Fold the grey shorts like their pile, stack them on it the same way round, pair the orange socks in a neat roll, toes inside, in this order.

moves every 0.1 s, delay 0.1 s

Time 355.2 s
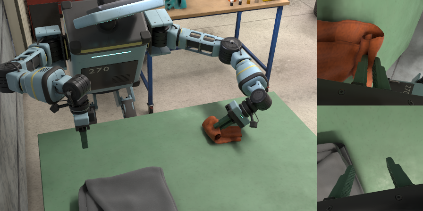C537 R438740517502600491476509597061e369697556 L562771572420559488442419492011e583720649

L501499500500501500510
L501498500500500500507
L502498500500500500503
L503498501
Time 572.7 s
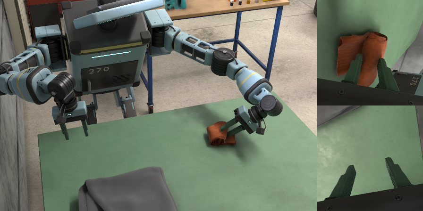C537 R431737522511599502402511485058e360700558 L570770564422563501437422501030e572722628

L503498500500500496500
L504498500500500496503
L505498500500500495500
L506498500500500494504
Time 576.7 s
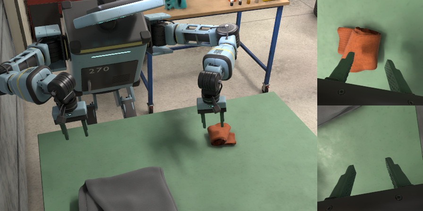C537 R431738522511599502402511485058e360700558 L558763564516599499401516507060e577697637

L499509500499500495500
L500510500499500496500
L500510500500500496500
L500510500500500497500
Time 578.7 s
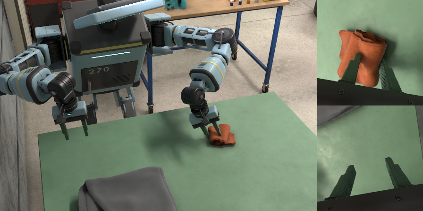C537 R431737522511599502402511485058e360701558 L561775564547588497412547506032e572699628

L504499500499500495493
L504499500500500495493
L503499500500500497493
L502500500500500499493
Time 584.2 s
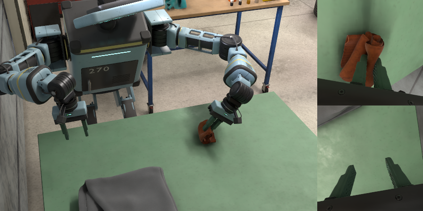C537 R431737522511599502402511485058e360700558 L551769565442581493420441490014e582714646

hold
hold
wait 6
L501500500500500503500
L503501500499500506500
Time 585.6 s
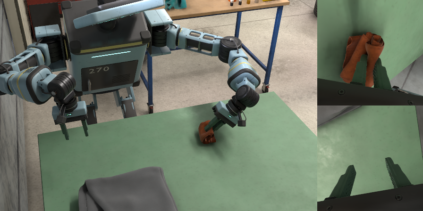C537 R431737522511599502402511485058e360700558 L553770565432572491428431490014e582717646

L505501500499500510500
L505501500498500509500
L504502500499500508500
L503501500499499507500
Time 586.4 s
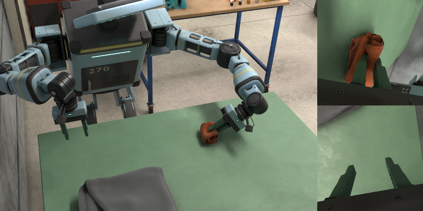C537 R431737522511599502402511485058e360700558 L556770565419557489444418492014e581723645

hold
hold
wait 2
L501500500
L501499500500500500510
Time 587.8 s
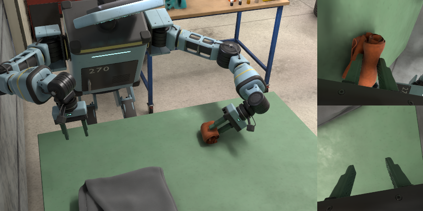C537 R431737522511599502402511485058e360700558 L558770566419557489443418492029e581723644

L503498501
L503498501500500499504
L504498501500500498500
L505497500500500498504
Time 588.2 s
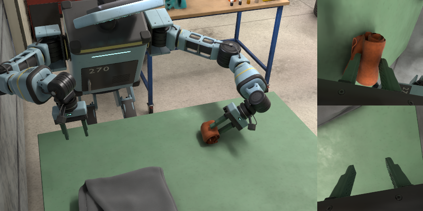C537 R431737522511599502402511485058e360700558 L559769566420559489442419492036e581722645

L505497501501500498500
L505497501501500497503
L506497501501500496500
L507497501500500496503
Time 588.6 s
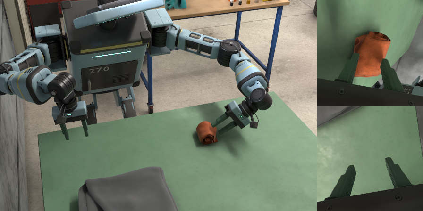C537 R431737522511599502402511485058e360700558 L562768566422562489439422491043e581721645

L507497501500500496500
L506496501501500496500e501492499
L506496501501500496500
L506495500500500495504
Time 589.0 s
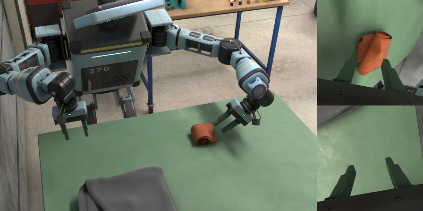C537 R431737522511599502402511485058e360700558 L564766567426567490434426490046e582719645

L506495501500500495500
L506494501501500495500
L506494501501500496500
L505494500501500496500
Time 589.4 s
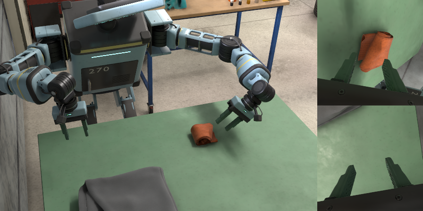C537 R431737522511599502402511485058e360700558 L567763567431572491429431490050e582716646

L505494501501500495500
L505494501500500495500
L505493501500500496500
L504493501501500496503
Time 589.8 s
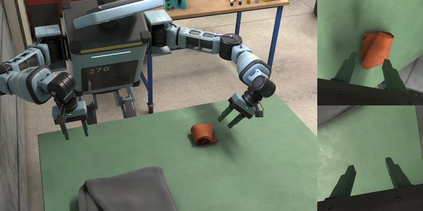C537 R431737522511599502402511485058e360700558 L570760567437577491424436489050e583713646

L504492500501500495500
L504493500501500495500
L502496500
hold
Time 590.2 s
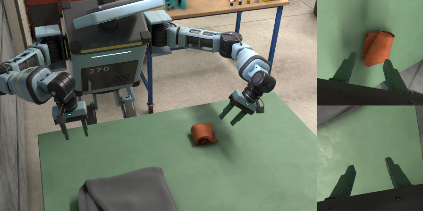C537 R431737522511599502402511485058e360700558 L571758567442581492420441488053e583711646

L500500500
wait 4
L505493502500500497506
L510486504500500495513
L511483505501499494500
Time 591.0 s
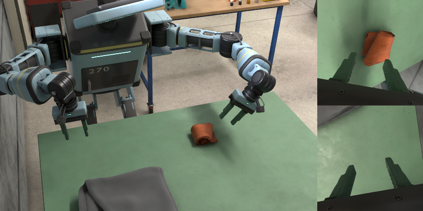C537 R431737521511599502402511485058e360700558 L573755568444583492418444488062e583709647

L511484506501499493507
L510485506501500493500e501487505
L509485506501500493507
L507485506501499493500
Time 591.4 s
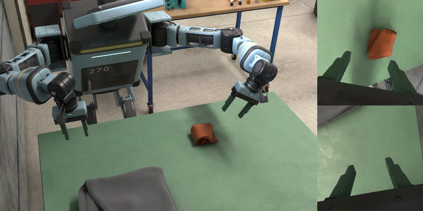C537 R431737522511599502402511485058e360700558 L577749570452587493414451487073e583706648

L506486506501499493506
L505486506501499493500
L504486508502499493506
L503487510502499492500
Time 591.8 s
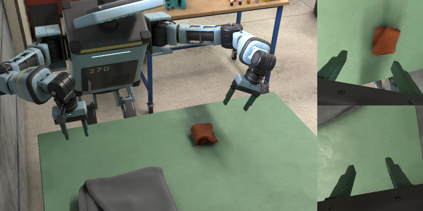C537 R431737522511599502402511485058e360700558 L580743573461592494409461485086e584702651

L502487512501499492505
L501488515501499492500
L500488516501499492506
L499488517502498492500
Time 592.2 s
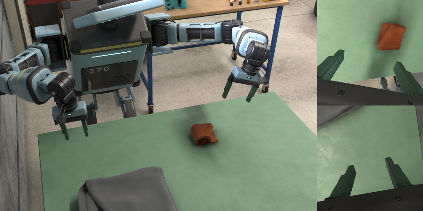C537 R431737522511599502402511485058e360700558 L580737578473596495405473483097e584699656

L498488519502498492505
L497489520502498492500
L497490519502499492500
L498493511501499495500
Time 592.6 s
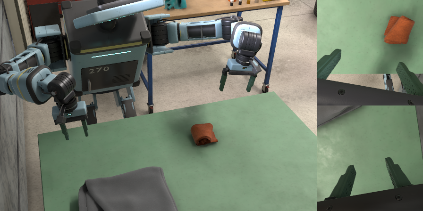C537 R431737522511599502402511485058e360700558 L580732586485599497403485480108e586698662

L499498504
hold
hold
hold
L500500500
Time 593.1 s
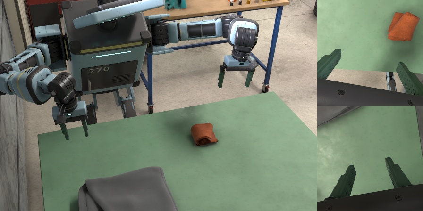C537 R431737522511599502402511485058e360700558 L579730589490599498403490479108e586698664

hold
L500499500
hold
hold
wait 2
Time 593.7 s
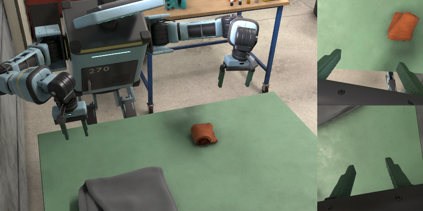C537 R431737522511599502402511485058e360700558 L579730589490599498403489479108e586698664

hold
hold
hold
hold
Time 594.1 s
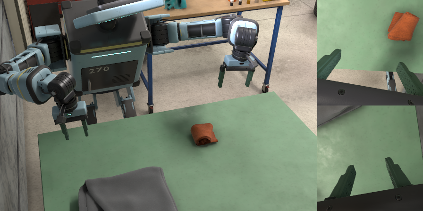C537 R431737522511599502402511485058e360700558 L579730589490599498403489479108e586698664

hold
hold
hold
hold
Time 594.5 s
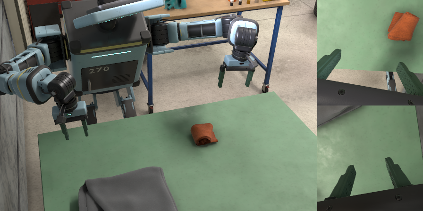C537 R431737522511599502402511485058e360700558 L579730589490599498403489479108e586698664

done
